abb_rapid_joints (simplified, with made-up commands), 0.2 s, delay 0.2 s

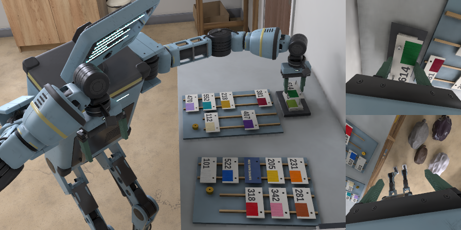R joints 141 37 -70 106 -60 115 -101, 398 -167 363, 0 0 -100, 0 -100 0, 110. L joints 103 79 -74 51 87 -90 -72, 416 743 80, 0 0 -100, -69 -72 0, 55. Torso joints 396. Base. Camera 1186 -592 1088, -61 52 -59, 69 71 -9
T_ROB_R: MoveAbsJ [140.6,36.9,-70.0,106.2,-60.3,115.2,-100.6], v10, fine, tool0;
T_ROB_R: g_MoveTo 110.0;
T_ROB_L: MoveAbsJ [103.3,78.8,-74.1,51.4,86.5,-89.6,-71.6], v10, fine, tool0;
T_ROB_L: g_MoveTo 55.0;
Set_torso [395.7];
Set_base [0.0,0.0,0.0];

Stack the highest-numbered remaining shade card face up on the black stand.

T_ROB_L: MoveAbsJ [98.4,78.1,-74.6,50.5,89.1,-84.7,-71.9], v100, fine, tool0;
T_ROB_L: g_MoveTo 47.0;
